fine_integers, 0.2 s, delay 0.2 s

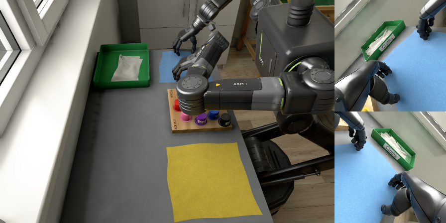R 367 -352 15, 1 0 -100, 98 20 1, 61, tips 15 8 124, 21 83 125, 4 85 125, -12 84 122, -27 84 109. L 373 -152 15, 1 -1 -100, -98 22 -1, 64, tips 15 -6 125, 21 -85 126, 4 -87 125, -12 -84 121, -27 -82 110. Base. Camera 476 671 687, -1 -67 -74, -100 1 0
36655,-35154,1473,19837,24290,70,6089,1490,807,12413,2102,8264,12539,415,8529,12520,-1249,8441,12181,-2714,8414,10935,37334,-15193,1495,-19635,24515,-133,6446,1485,-645,12456,2107,-8468,12574,396,-8713,12531,-1234,-8375,12148,-2737,-8227,10988,0,0,0

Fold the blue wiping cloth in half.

36624,-35188,1346,19862,24296,42,3250,1462,1731,12430,2101,7392,12540,425,7462,12533,-1249,7542,12182,-2722,7730,10918,37298,-15168,1348,-19648,24534,-74,3331,1470,-1581,12467,2105,-7384,12578,401,-7512,12542,-1233,-7501,12149,-2741,-7702,10950,-1,-6,-2
